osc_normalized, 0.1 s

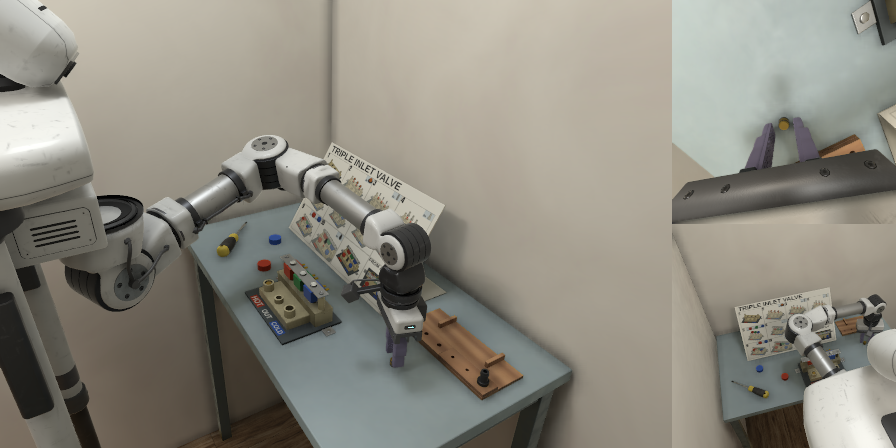R 649 -236 29, 0 0 -100, 34 94 0, 27. Base. Camera 208 -750 646, 46 75 -47, 86 -51 1

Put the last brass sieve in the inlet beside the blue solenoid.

[0.003, -0.001, -0.017, 0.000, 0.000, 0.000, 0.51, 0.000, 0.000, 0.000]
